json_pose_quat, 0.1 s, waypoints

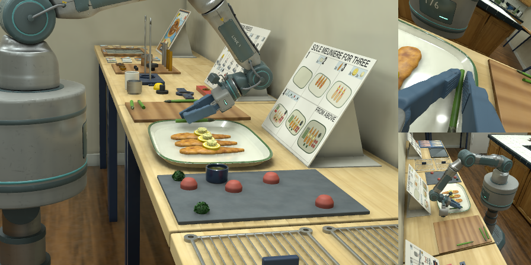R 481 134 42, -83 19 -52, 13 98 16, 10. Base. Camera 9 -1530 430, 29 93 -25, 96 -29 3
{"arm": {"position": [0.481, 0.134, 0.042], "rotation": [0.477, -0.018, -0.873, -0.101], "gripper": 0.010}, "base": [0.000, 0.000, 0.000]}

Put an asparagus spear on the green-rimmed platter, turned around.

{"arm": {"position": [0.479, 0.135, 0.034], "rotation": [0.477, -0.015, -0.873, -0.099], "gripper": 0.007}}
